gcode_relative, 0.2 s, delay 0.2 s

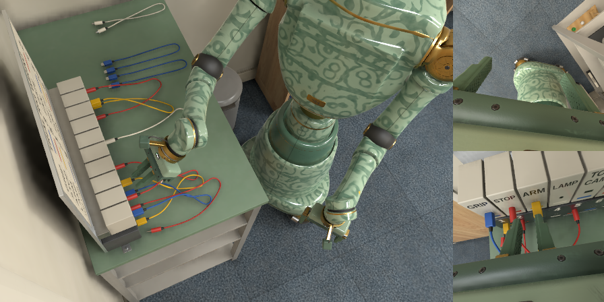R 640 -302 994, 58 -41 -70, -57 -82 0, 21. L 432 198 789, 0 0 -100, 0 -100 0, 110. Base. Camera 934 41 2041, -42 -16 -89, -50 87 8

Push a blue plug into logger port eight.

T1 G91 G1 X-35.2 Y-33.2 Z-2.1 A0.3 B-0.2 C-0.2 S21.3
